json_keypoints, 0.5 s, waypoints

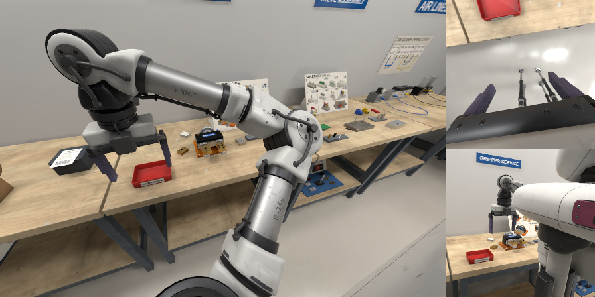R 552 49 1134, 0 0 -100, 0 -100 0, 110. Base. Camera 247 -31 1385, 73 -31 -61, -39 -92 0
{"arm": {"points": [551.4, 49.0, 1253.8, 551.8, 113.7, 1133.7, 551.8, -16.3, 1133.9]}, "base": [0.0, 0.0, 0.000]}

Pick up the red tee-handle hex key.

{"arm": {"points": [553.7, 46.9, 1252.6, 553.8, 111.9, 1132.6, 553.7, -18.1, 1132.6]}, "base": [84.8, -67.1, -0.006]}
